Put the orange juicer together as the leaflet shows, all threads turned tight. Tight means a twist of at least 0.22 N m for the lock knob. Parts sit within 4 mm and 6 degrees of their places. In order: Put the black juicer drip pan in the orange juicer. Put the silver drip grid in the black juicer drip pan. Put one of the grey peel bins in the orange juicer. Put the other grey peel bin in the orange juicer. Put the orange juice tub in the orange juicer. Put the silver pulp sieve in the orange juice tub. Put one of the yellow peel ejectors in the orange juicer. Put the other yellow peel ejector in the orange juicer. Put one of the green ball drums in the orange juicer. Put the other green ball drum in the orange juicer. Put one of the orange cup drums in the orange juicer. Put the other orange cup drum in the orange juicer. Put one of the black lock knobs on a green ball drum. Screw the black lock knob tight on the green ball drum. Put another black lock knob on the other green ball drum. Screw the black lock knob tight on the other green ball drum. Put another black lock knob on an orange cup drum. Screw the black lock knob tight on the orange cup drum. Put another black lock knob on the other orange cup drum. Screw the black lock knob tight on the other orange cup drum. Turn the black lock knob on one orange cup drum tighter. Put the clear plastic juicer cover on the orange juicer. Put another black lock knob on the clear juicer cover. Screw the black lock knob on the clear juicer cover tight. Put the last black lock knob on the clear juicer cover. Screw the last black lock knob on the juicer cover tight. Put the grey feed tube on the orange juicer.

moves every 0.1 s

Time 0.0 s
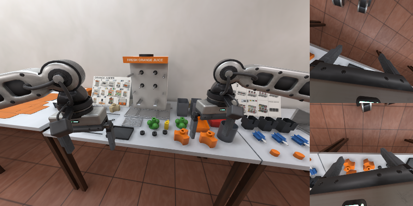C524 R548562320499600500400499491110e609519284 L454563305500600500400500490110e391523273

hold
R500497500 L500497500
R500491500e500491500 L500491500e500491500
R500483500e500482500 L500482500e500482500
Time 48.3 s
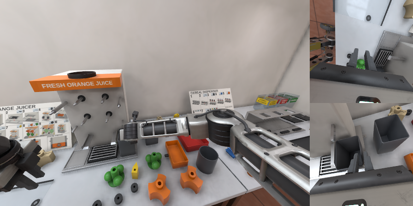C524 R470599361482570569597502523015e548543308 L409588296498599515477485596020e371536227

R507484481 L503500501501501500500
R507486481e510487501 L521499509503508502500
R509487480499501500500 L540498518506516505500
R522486477497501500500 L549497524507520507500
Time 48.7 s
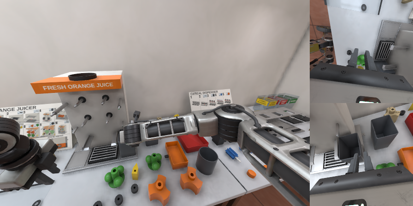C524 R475593351483570569597502522015e553539309 L420589301496598521493479598020e372536235

R536486473495501499500 L548497527508521507500
R545486473494501499500 L545495533508522508500
R549489476493501499500 L541495537508523510500
R553495479491502499500 L538495540508523511500
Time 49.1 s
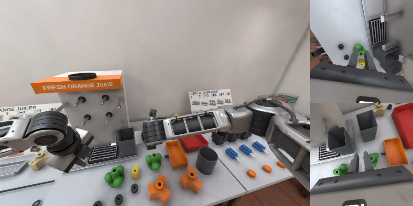C524 R492588342484575564598503521015e571534307 L437587314493594532524470592020e380536258

R554500480490502498500 L538494540508522511500
R554508483489502498500 L540494538508521511500e534491542
R554515487488502498500e547500477 L542493536507520512500
R555518488488502498500 L541490535507519512500
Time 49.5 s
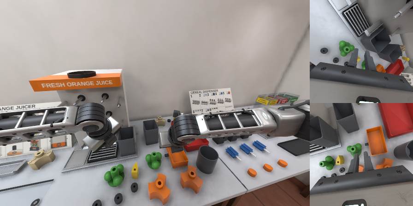C524 R518590334488586550598503518015e593532299 L456582332489588546560469574020e394532277

R554515487489502498500 L540487536506518512500
R553507485491502498500 L537485538506517512500
R553497485492502498500 L535485540506517513500
R551485485493502499500 L531493543506517514500
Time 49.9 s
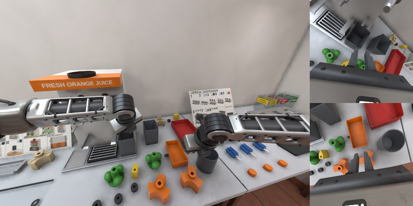C524 R538592328491591540599503515015e611532284 L470577347486582555580476556020e411528289

R548475485494501499500 L527502546505516514500
R544469486494501498500 L522515546505515513500e537504514
R542467486494501498500 L517524545505514513500
R544471485494502498500 L513528542504512512500
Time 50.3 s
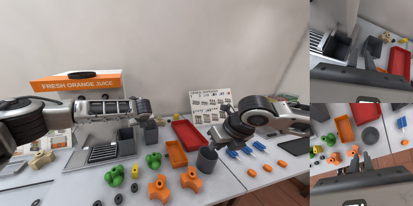C524 R560579321493595531599502513015e623530267 L481584369483574565594493532020e428530296

R546481482492502498500 L511529538503510510500
R541504482490502498500 L508525530502506506500
R533525483490502498500 L505520521502503502500
R521533487491502497500 L501513512501501500500
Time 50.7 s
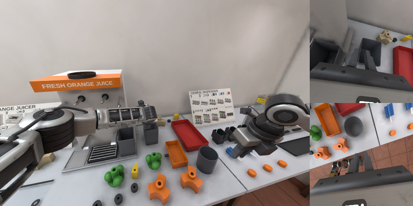C524 R576583314497598519599502510015e628533253 L485594380482571569597500525020e440537298

R511528492494501498500
R504516496 L499501501
hold
R500500500
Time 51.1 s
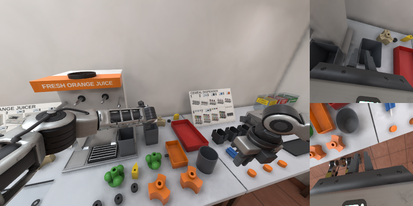C524 R578588312498599515600501509015e629535252 L485594381483571569597500525020e441538298

hold
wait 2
L499509501
L498518503500499500500
L498521504
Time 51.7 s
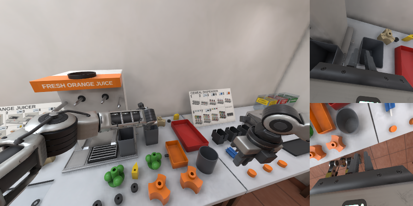C524 R578588312498599515600501509015e629535252 L484598381482571568597500525020e442541298

L498518504
L498517503
L499515503
L500509502
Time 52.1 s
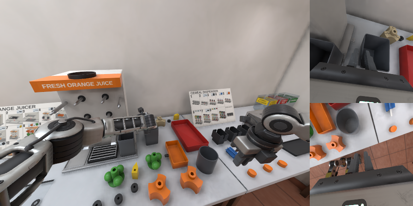C524 R578588312498599515600501509015e629535252 L484605383482571568597500525020e444545297

hold
L500500500
hold
L500500500500500500480
L500500500
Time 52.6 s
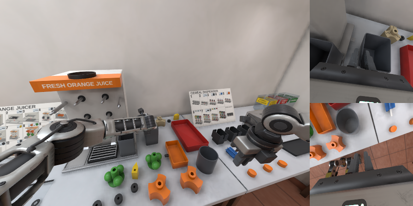C524 R578588312498599515600501509015e629535252 L483606383482571568597500525005e444546297

hold
hold
hold
hold
L500483499
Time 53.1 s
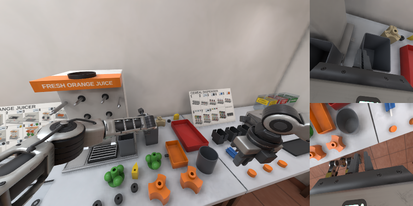C524 R578588312498599515600501509015e629535252 L484606383482571568597500525002e444546297

L501466496
L504457487e486470501
L507460475
L510463465
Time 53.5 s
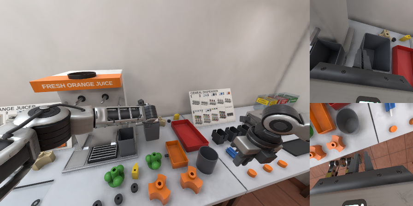C524 R578588312498599515600501509015e629535252 L485591377482571568597500525002e439535298

L511467458
L510469455
L507470454
L500472453500500500500
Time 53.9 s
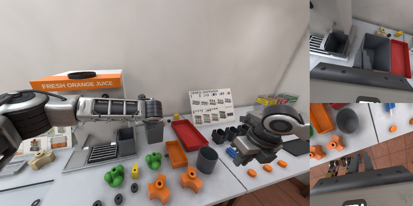C524 R578588312498599515600501509015e629535252 L489577359482571569597500525002e432526296

L492474453
L481478454e473480489
L472482457
L463487462
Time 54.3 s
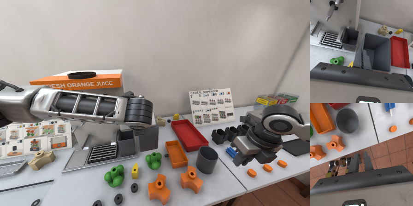C524 R578588312498599515600501509015e629535252 L482567339482570569597500525002e421518291

L457490467
L452491473
L449490479500500500500
L447490485
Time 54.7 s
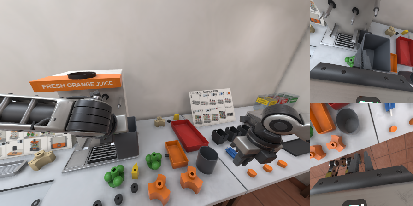C524 R578588312498599515600501509015e629535252 L460562326483571569597500524002e401517280

L446491490
L445492494
L445493496
L445495496
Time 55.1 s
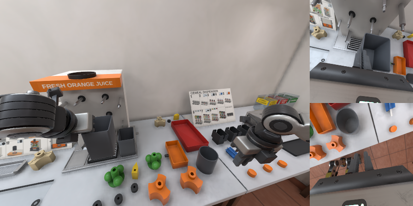C524 R578588312498599515600501509015e629535252 L436559323483571569597500524002e382521259

L445497496500500500500
L445499494
L445502493
L447507491
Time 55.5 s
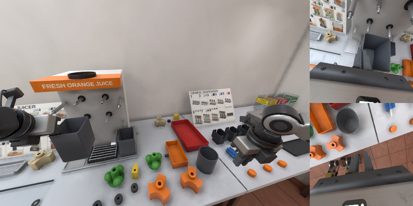C524 R578588312498599515600501509015e629535252 L412560321483571568597500524002e372530235

L448513491
L453521493
L459528495
L467534500
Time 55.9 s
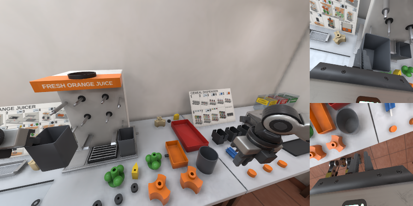C524 R578588312498599515600501509015e629535252 L393570318483571569597500524002e371536217

L474538503
L480540506
L485540508
L489538513
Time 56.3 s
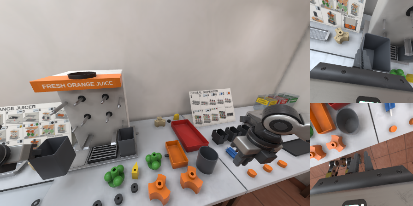C524 R578588312498599515600501509015e629535252 L385587321483571569597500524002e372537215

L492533519
L496524525
L499515529e500497533
Re500498500 L501509531e502495534
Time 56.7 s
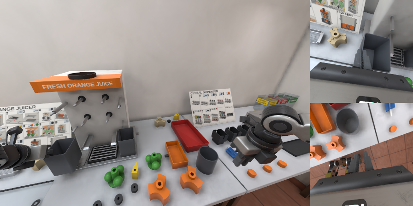C524 R578589312498599515600500509015e629535252 L383598332483571568597500524002e371538227

L502507530e503496533
L502505528e504498529
L502503523e504499524
L501502514e502499514
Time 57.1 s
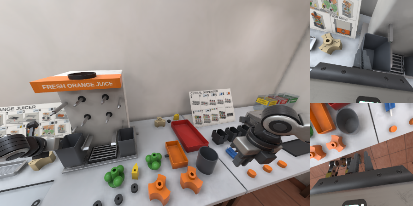C524 R578589312498599515600501509015e629535252 L384600344483571568597500524002e373536240

Le501500504
L500499501
hold
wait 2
L501504499501501500500
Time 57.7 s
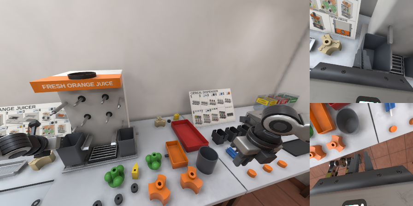C524 R578589312498599515600501509015e629535252 L384600344483571568597500524002e373536242

L501508498501502500500
L500508498
L499506500
hold
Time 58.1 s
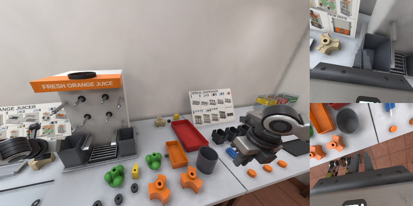C524 R578589312498599515600501509015e629535252 L384603344484570569597500523002e373537242

L501501500
hold
hold
L500500500500500500516
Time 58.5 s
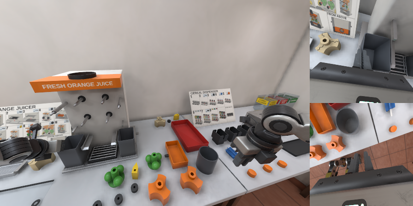C524 R578589312498599515600501509015e629535252 L384603344484570569597500523003e373537242

hold
hold
hold
L500498498
L502490491
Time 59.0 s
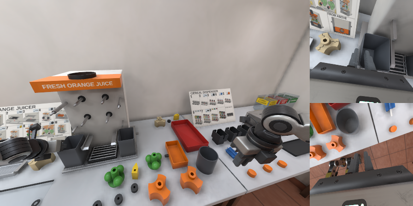C524 R578589312498599515600501509015e629535252 L384602343484570569597500523018e373537241

L504481484
L505480481500499498500
L506484481500498497500
L507486482500498497500
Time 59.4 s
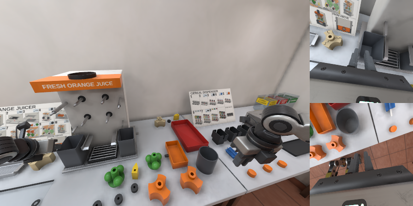C524 R578589312498599515600501509015e629535252 L386595335484571569597497524018e372536233

L508486483500497495500
L514485486500490486500
L520485489499482477500
L523486494499478473500
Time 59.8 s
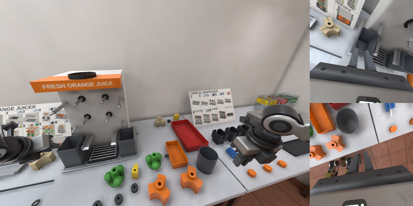C524 R578589312498599515600501509015e629535252 L393588329489574566587475542018e371536227

L523489497498478473500
L525492499498478473500
L527494501497477473500
L530496502496477474500
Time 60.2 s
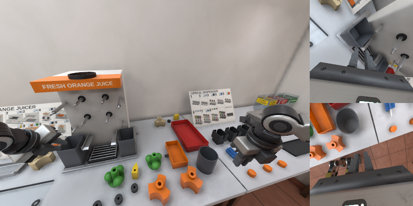C524 R578589312498599515600501509015e629535252 L404585329499579562552448568018e371535231

L534498502495476474500e504493520
L539500503495476474500e505492524
L541501504494476475500
L544504504493475476500
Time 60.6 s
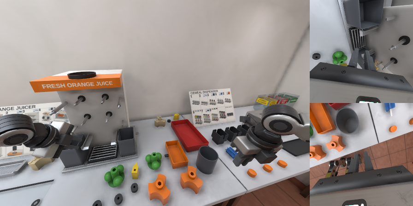C524 R578588312498599515600501509015e629535252 L421584331508582556504444582018e373532241

L546506504492475476500
L546506503492475476500
L542505502492474476500
L538505499491474477500
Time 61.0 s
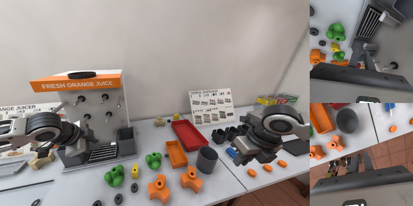C524 R578588312498599515600500509015e629535252 L440587332517584551455461580018e378532254

L534503497489475478500e509501519
L530502495489475478500e507501514
L526502493488474478500e507502511
L523502491487474479500e505503508
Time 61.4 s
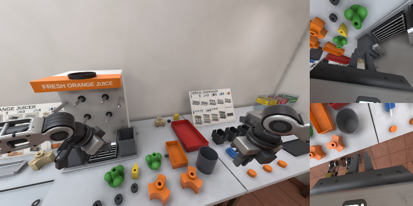C524 R578589312498599515600500509015e629535252 L451588330525586545423489563018e381533261

L522500491487474479500
L525502493486475480500
L529505495485475481500
L535507499484474481500
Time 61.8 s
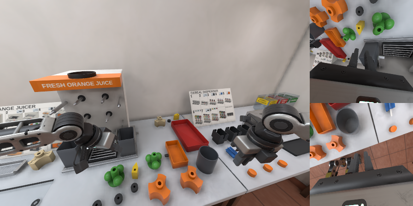C524 R578588312498599515600500509015e629535252 L462589327535585539407525529018e384535265

L540509501484474481500
L546511504483475482500
L551513506483475483500e530512531
L553515508483476484500e535513531
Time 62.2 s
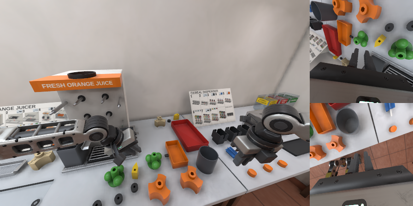C524 R578588312498599515600500509015e629535252 L485594329545583532417552479018e394540277

L553516509482476485500
L550516509481476485500
L547516508480476485500
L540516506480476485500
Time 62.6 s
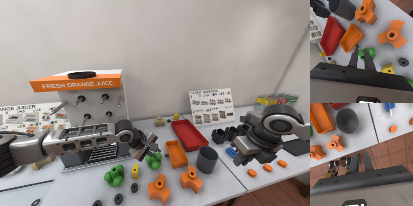C524 R578588312498599515600500509015e629535252 L506601332553581525445556438018e410549287

L534516504479476485500
L526516503478476486500e519520503
L521516501477476487500e515519500
L515515500477477487500e510518498
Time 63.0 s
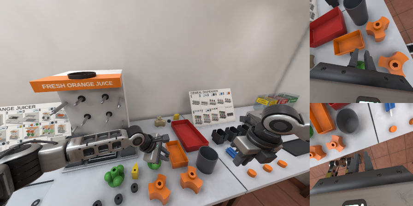C524 R578588312498599515600501509015e629535252 L517609333562576519483537409018e419558289

L513515498476478488500
L515514500476479489500
L521512502478481490500
L523507505485487494500
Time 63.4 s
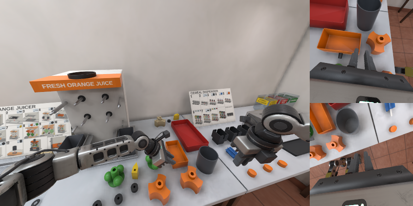C524 R578588312498599515600501509015e629535252 L525614334569571513515504401018e425566288

L523502506493494497500
L515500505498498499500
L506500502
hold
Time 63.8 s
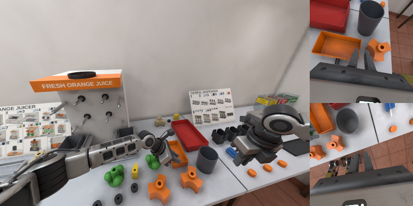C524 R578588312498599515600501509015e629535252 L530614335569571513518500402018e432567289

hold
hold
L502509502
L504518504500499499500
L505521503
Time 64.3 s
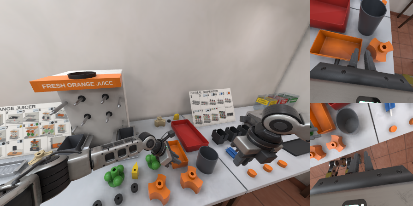C524 R578588312498599515600501509015e629535252 L531618336570571513518500402018e433569289

L504519502
L504517501
L504515501
L502509501
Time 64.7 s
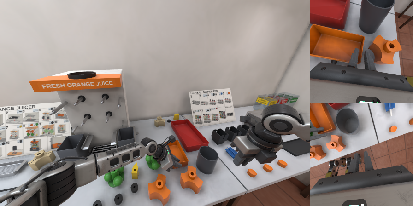C524 R578588312498599515600501509015e629535252 L533625337570570513518500402018e437573287

hold
L500500500
hold
L500500500500500501482
hold
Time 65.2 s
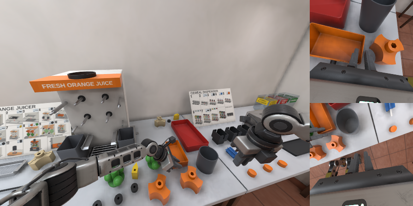C524 R578588312498599515600501509015e629535252 L533626337569571513519500402018e438573287

hold
hold
hold
hold
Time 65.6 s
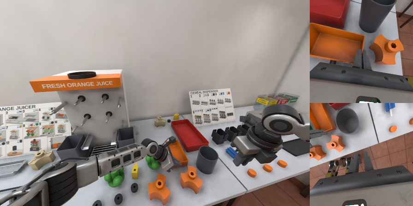C524 R578588312498599515600501509015e629535252 L533626337569571513518500402002e438573287

hold
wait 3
L499483500501501500500e494489505
L498467499504503501500e489480509
L496463497512510505500
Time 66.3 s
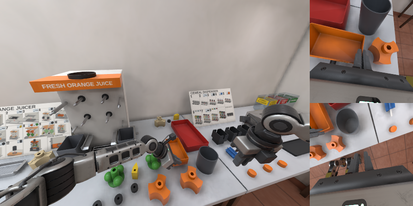C524 R578589312498599515600501509015e629535252 L532619337569571514517503401002e435569289

L493471495519517509500
L491478495523520510500
L489485495524521511500
L488489494523522512500
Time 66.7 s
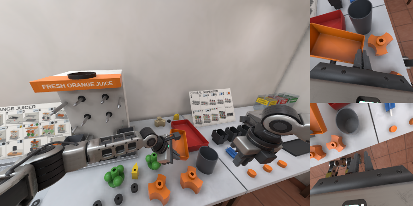C524 R578589312498599515600501509015e629535252 L529610334563576519487534407002e430561292

L487489495523522513500e489479504
L484490495522522513500e489478504
L480490496521523513500e486479502
L476491496520523514500e484479500
